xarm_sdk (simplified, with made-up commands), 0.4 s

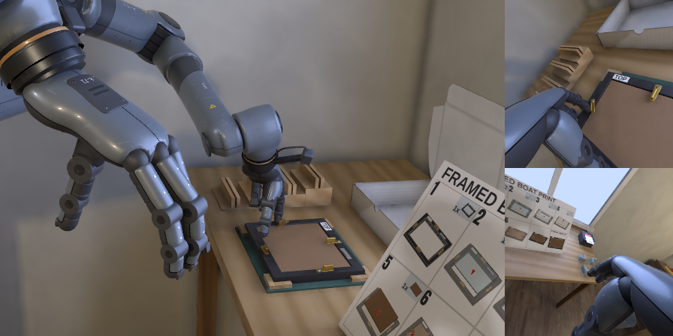R 528 -274 341, 0 0 -100, 100 0 0, 96, tips 17 -13 122, 29 106 123, 6 107 125, -18 107 121. L 432 388 44, 4 -17 -98, 17 -97 18, 58, tips 17 4 124, 28 -98 125, 6 -44 75, -13 -40 66. Base. Camera 788 -700 587, -32 88 -35, 93 36 5
right.set_servo_cartesian([527.8, -274.2, 340.9, 180.0, 0.0, 90.0])
right.set_gripper_position(850)
right.move_thumb(16.8, -12.7, 121.9)
right.move_index(29.1, 106.0, 123.5)
right.move_middle(5.6, 107.0, 124.6)
right.move_ring(-18.0, 106.8, 121.1)
left.set_servo_cartesian([431.9, 387.6, 43.8, 169.9, -0.3, 10.1])
left.set_gripper_position(518)
left.move_thumb(16.7, 4.1, 123.6)
left.move_index(28.2, -97.7, 124.5)
left.move_middle(5.6, -44.0, 74.8)
left.move_ring(-13.1, -39.9, 66.3)
base.move(0.0, 0.0, 0.0)

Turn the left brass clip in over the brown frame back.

right.set_servo_cartesian([527.9, -274.4, 340.6, 180.0, 0.0, 90.0])
left.set_servo_cartesian([454.7, 384.7, 43.8, 169.8, -0.3, 9.9])
left.set_gripper_position(514)
left.move_thumb(16.8, 4.5, 123.5)
left.move_index(27.7, -96.0, 124.8)
left.move_middle(5.6, -43.9, 74.7)
left.move_ring(-13.0, -39.9, 67.1)
